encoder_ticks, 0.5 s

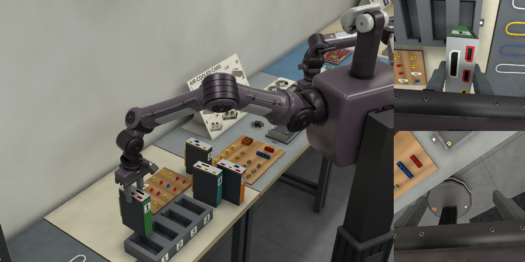R joints 112 36 -115 104 -74 14 156, 476 -158 239, 0 0 -100, 0 -100 0, 110. L joints 12 120 -58 81 -48 35 102, 231 710 225, 1 0 -100, -44 90 -1, 40. Torso joints 845. Base. Camera -930 1028 1221, 77 -36 -53, -42 -91 0
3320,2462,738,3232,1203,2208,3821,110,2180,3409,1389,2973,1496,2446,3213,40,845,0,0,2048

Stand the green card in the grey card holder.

3320,2460,738,3229,1202,2209,3819,110,2282,3460,1226,3066,1568,2413,3235,30,844,0,0,2048
